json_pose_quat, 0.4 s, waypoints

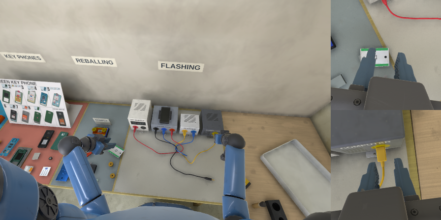R 529 -261 81, 51 2 -86, 4 -100 0, 28. L 410 317 151, 45 -33 -83, -59 -81 0, 33. Base. Camera 104 8 896, 59 5 -81, 9 -100 0
{"right": {"position": [0.529, -0.261, 0.081], "rotation": [0.003, -0.964, -0.018, -0.267], "gripper": 0.028}, "left": {"position": [0.410, 0.317, 0.151], "rotation": [0.091, 0.909, -0.296, 0.278], "gripper": 0.033}, "base": [0.000, 0.000, 0.000]}

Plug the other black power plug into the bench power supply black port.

{"right": {"position": [0.467, -0.319, 0.126], "rotation": [0.039, -0.951, -0.135, -0.277], "gripper": 0.033}, "left": {"position": [0.391, 0.211, 0.137], "rotation": [0.122, 0.872, -0.389, 0.271]}, "base": [0.000, 0.000, 0.001]}
